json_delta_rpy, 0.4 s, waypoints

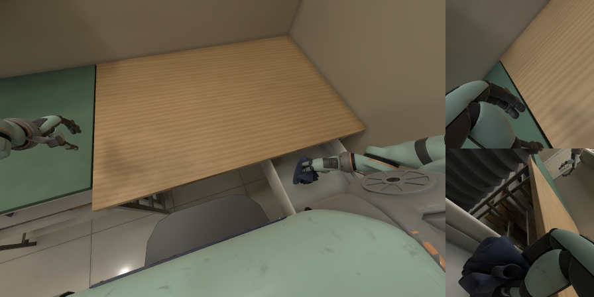R 204 -397 782, 17 4 -99, 39 91 10, 12, tips 12 20 105, 18 45 106, 3 44 108. L 463 311 913, 1 0 -100, -100 -1 -1, 44, tips 12 -11 104, 18 -68 105, 4 -68 105. Base. Head -17 56. Camera 136 -21 1321, 40 -16 -90, -29 -96 5

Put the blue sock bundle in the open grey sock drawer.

{"right": {"position": {"x": 0.4, "y": -11.3, "z": -50.9}, "rotation": {"roll": -0.2, "pitch": 0.7, "yaw": 2.7}, "grip": 0.00, "thumb": {"thumb_x": 6.2, "thumb_y": 44.6, "thumb_z": -22.3}, "index": {"index_x": -3.8, "index_y": -27.8, "index_z": -16.0}, "middle": {"middle_x": 2.7, "middle_y": -19.6, "middle_z": -11.9}}, "left": {"position": {"x": 0.1, "y": -0.1, "z": -0.2}, "rotation": {"roll": -0.1, "pitch": 0.0, "yaw": 0.0}, "thumb": {"thumb_x": 0.1, "thumb_y": 0.3, "thumb_z": 0.0}, "index": {"index_x": 0.0, "index_y": -0.2, "index_z": 0.0}, "middle": {"middle_x": 0.0, "middle_y": -0.1, "middle_z": 0.0}}}
